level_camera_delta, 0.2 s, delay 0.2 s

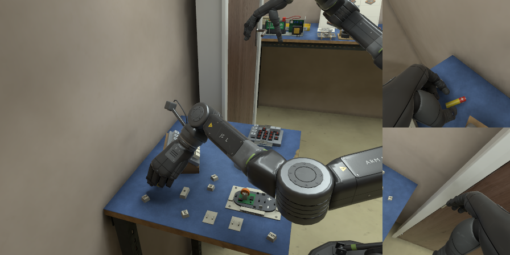R 236 255 1033, 0 100 0, -89 -1 45, 96, tips 15 -12 123, 21 106 124, 4 106 125, -13 107 122, -28 104 102. L -123 531 638, -33 91 26, 62 0 78, 14, tips 15 -27 124, 15 -67 125, 6 -43 74, -10 -40 66, -21 -39 59. Base. Camera 560, -3 50 86, 100 5 0

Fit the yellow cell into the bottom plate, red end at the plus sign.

R500500500 L500517500500500500499t500500500i500500500m500500500r500500500l500500500 B500500500
